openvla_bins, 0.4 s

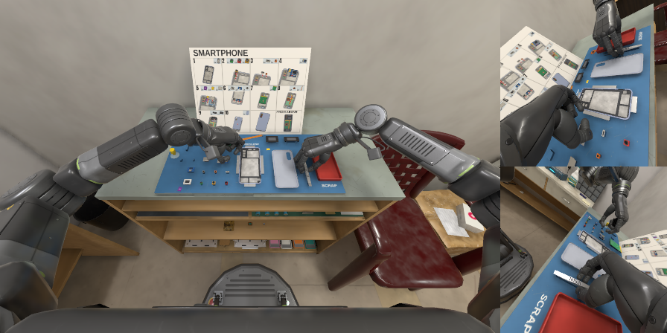R 186 8 583, -12 65 75, -99 -10 -8, 12, tips 15 33 123, 24 60 125, 7 60 125, -10 43 56, -22 41 51. L -60 -31 570, 8 57 82, -74 58 -34, 7, tips 17 -32 107, 18 -63 108, 6 -44 74, -10 -40 66, -21 -39 60. Base. Head 0 50. Camera 494, 0 -61 -79

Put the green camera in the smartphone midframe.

116 106 120 134 128 143 39 128 128 129 128 130 128 128 130 128 128 126 132 128 127 130 106 140 118 126 96 92 12 128 124 128 128 130 128 128 128 129 128 128 129 128 128 128 128 128 128 128 128
